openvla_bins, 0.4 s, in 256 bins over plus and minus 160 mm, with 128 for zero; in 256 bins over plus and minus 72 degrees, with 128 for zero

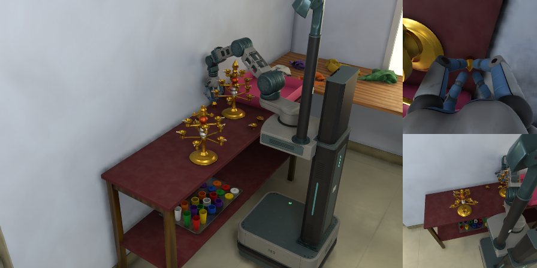R 80 -233 2750, 4 84 54, -30 -50 81, 24, tips 0 -21 158, 21 0 158, 0 21 158, -21 0 157. Base. Camera 1273, 0 -86 -51

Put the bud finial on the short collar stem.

129 139 136 128 136 133 66 128 123 128 132 128 128 128 132 128 123 128 128 128 128 128
